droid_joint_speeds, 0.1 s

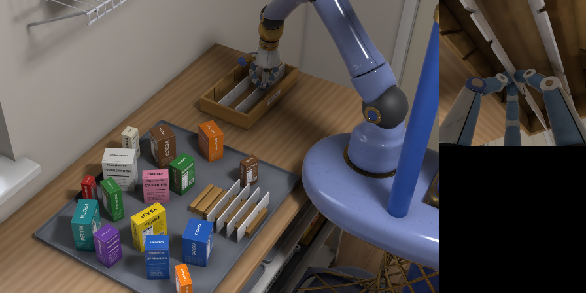R joints 14 40 -16 99 20 40 18, 507 -212 62, 6 1 -100, 50 -87 2, 1, tips 0 -7 146, 9 6 147, -6 3 146. Torso joints 574. Base. Camera -265 1335 1273, 39 -65 -65, -85 -52 1

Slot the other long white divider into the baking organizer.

[0.01, 0.07, 0.02, -0.01, 0.02, -0.05, -0.01, 0.99, 0.000, -0.017, 0.006, 0.023, 0.012, 0.008, -0.022, 0.011, 0.007, 0.000, 0.000, 0.000, 0.00]
